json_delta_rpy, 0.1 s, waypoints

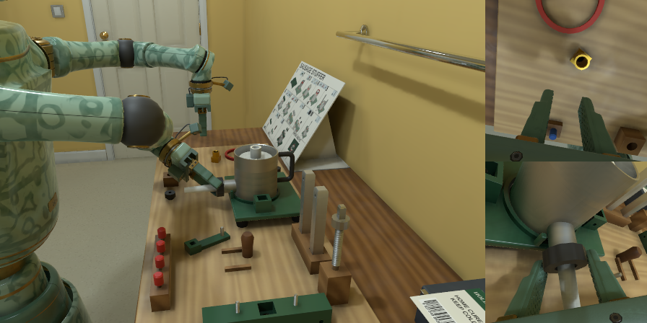R 530 1 67, 71 -50 -50, 0 -70 71, 46. L 520 300 113, -1 0 -100, -1 -100 0, 30. Base. Camera 472 -819 485, 14 91 -39, 99 -15 -1

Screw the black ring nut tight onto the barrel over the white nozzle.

{"right": {"position": {"x": 4.9, "y": 0.4, "z": 0.4}, "rotation": {"roll": 0.3, "pitch": 0.4, "yaw": -0.3}, "grip": 0.36}, "left": {"position": {"x": -0.3, "y": -0.2, "z": 0.0}, "rotation": {"roll": 0.2, "pitch": -0.4, "yaw": 0.0}}, "base": {"forward": 0.2, "left": 0.2, "turn_left": 0.0}}
